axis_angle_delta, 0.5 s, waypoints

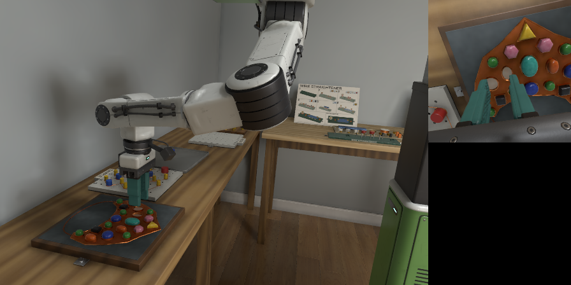R 634 210 66, 0 0 -100, 2 100 0, 31. Base. Camera 279 904 431, 22 -94 -27, -97 -25 5

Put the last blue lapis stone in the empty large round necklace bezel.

position: 4.2 -18.3 1.2; rotation: -0.02 0.06 1.00 0.5
base: 0.0 0.0 0.0
